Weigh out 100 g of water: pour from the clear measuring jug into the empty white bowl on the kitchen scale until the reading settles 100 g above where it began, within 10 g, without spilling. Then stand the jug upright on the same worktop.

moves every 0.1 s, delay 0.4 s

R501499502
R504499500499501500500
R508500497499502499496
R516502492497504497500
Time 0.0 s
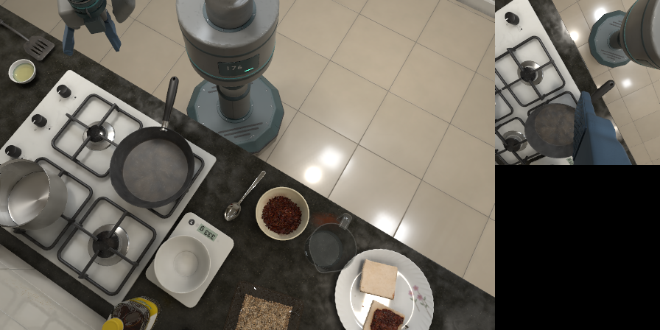C574 R419689377501600501597499523090e480601445

R523505487496507495496
R531506482494510493500
R536507478493513491496
R539508477493515489500
R538508477494515488496
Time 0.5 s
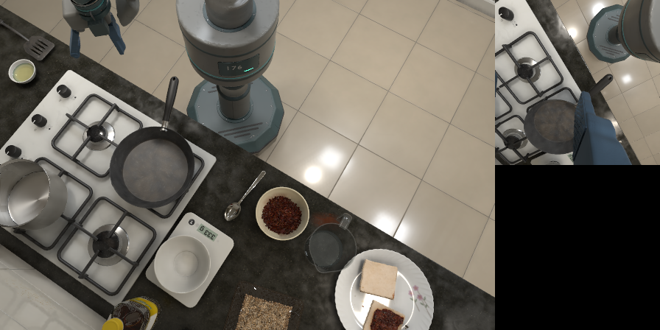C574 R423690375503600498598497519083e480601445

R537508478495515487500
R535507479496516487496
R533506480497516487500
R532506481498516487497
R530506481498516487500
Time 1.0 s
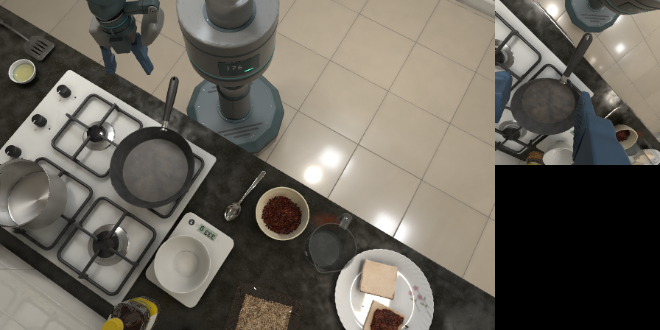C574 R440695363517598487598482497074e481601445

R530506482500516486496
R529506483501516486500
R528506484501515487496
R528506484502515487500
R528505485503515487497
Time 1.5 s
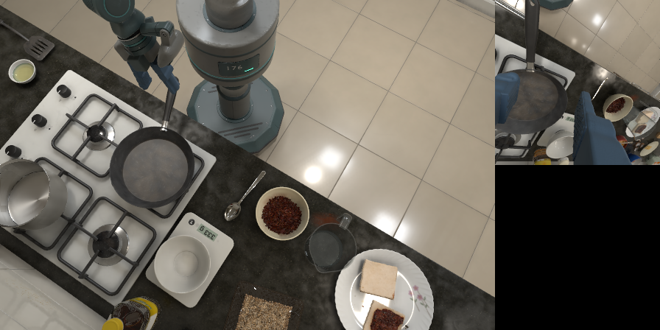C574 R456698353532592476588462472064e480601443

R527505484504515487500
R526505484504515487496
R526506485505515487500
R526506486506515487497
R526506486507515488500
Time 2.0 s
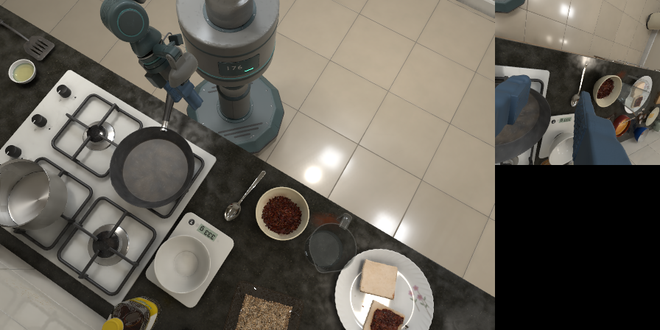C574 R470702344545584470567446449056e478602438

R526505485507514488497
R526505485507514488500
R526506485507514488500
R526506485508514488500
R526506485509514489500
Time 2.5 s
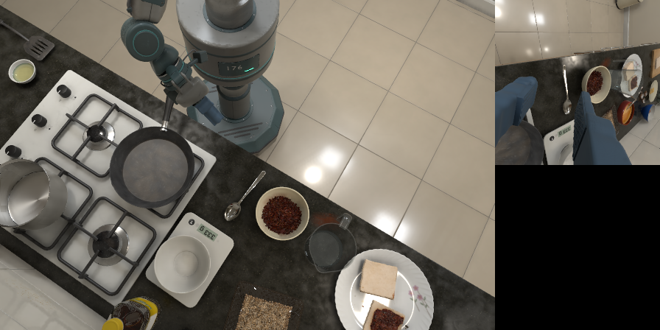C574 R482705335554577466538442428046e477603431

R526506484509514489500
R527507484509514489500
R528508484510514489500
R529508484510513490500
R530508483511513490500
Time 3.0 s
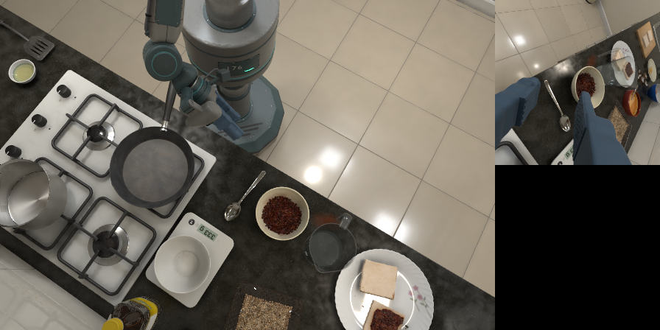C574 R495709327560571463508449414046e477604424

R531509482511514490500
R532510480511514490500
R534512479511513490500
R538514477511513491500
R542515474511513491500
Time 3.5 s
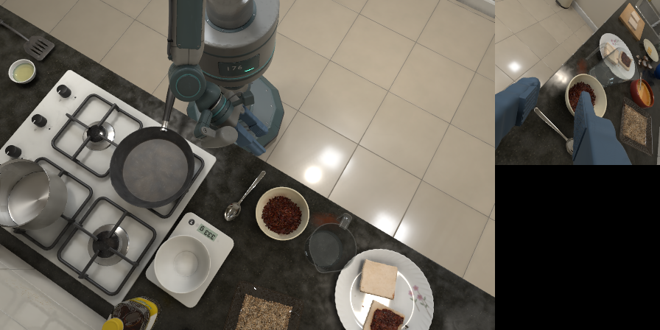C574 R509714318563567461479467408046e478607415

R545517473510512492500
R546519472508510494500
R545521472506507496500
R544521473
R539522476501502499500
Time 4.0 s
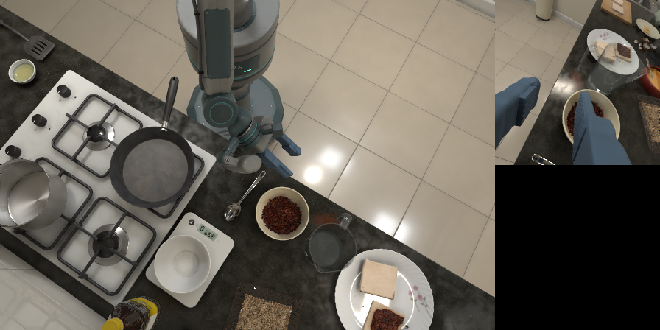C574 R528721305565565460454491411046e484613402

R532520480
R522516486
R513511492
R506505496
R502502500
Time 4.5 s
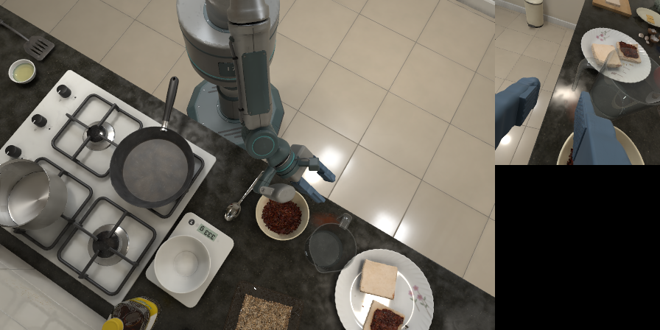C574 R549733292564565460446500416046e495623387

hold
hold
hold
hold
hold
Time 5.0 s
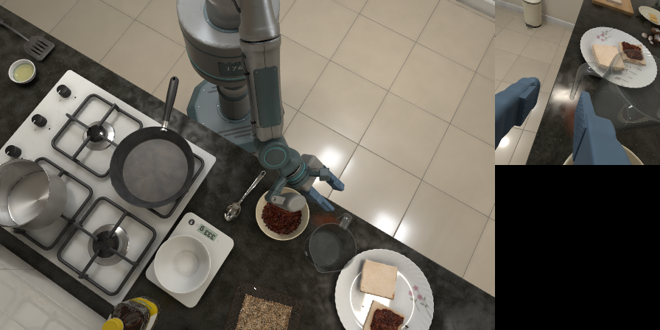C574 R554737288564565459446500416046e499628382

R499498501
R499497501
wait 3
R502501500
R504504497
R509509493
R513513489
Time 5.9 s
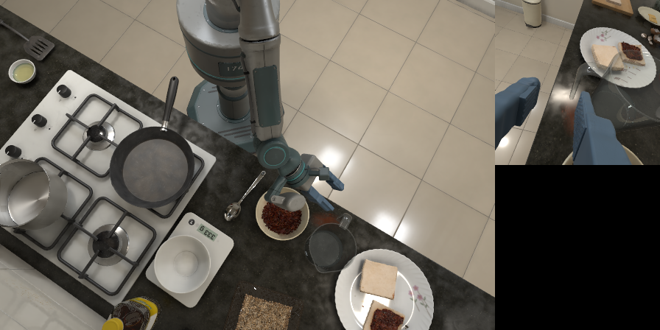C574 R554737288564565459446500416046e498628382

R518518487500499500500
R521520486499499499492
R521519487
R518516490500500500488
R515512493
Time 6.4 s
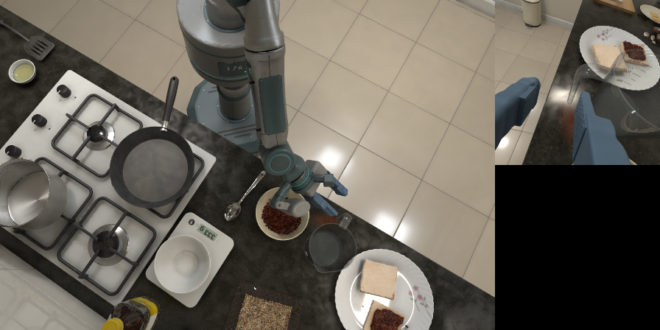C574 R558741284564565459446500416046e501632379

R512510496
R509507498
R506504500
R504502501
R503502501500500499497
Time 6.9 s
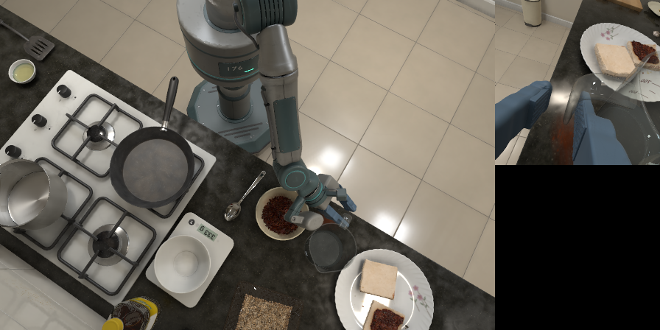C574 R567750279565565460448500415033e506642371

R502501501500500499468
R501501502
hold
hold
hold
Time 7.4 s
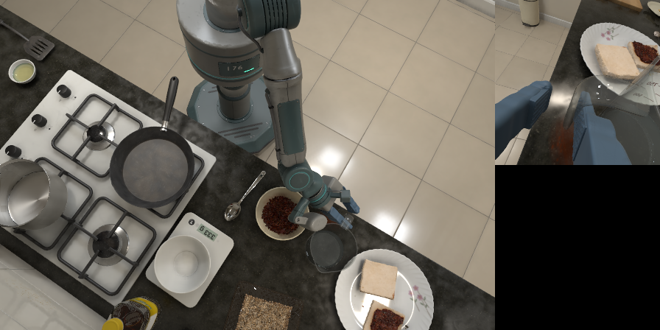C574 R569752278564564458446499416030e508644370

hold
hold
hold
R501498502
R501495502
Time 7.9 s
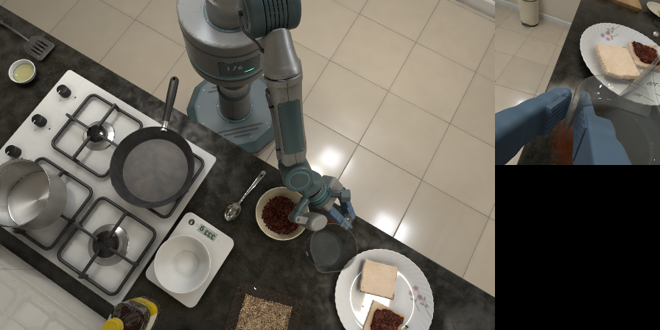C574 R569752278564564458446499416009e508644371

R501489502
R500483502
R499475502
R498469501
R498465501498499501500
R499466501
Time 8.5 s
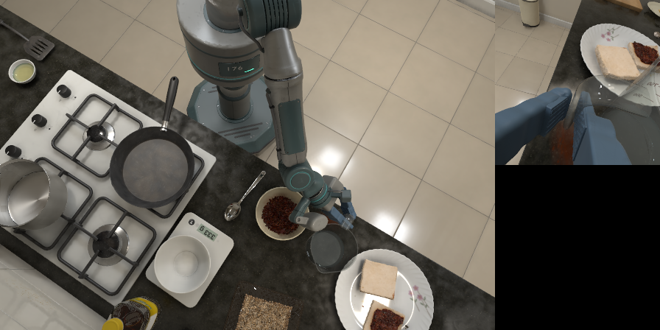C574 R570751278565564459447500415009e508643371

R500471500
R500478501
R499484500
R499489501
hold
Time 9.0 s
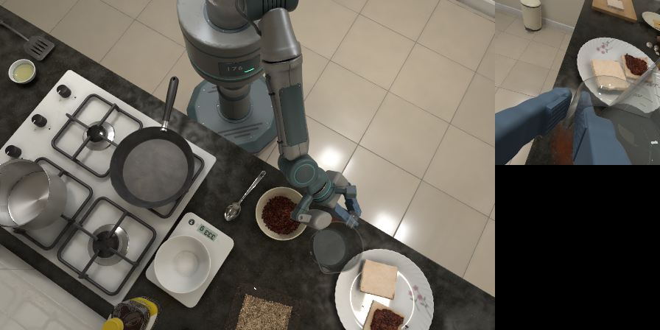C574 R570739278565564460447501415009e506636376

hold
hold
R497496500498501501500
R495495499498502501500
R492492498498504501500
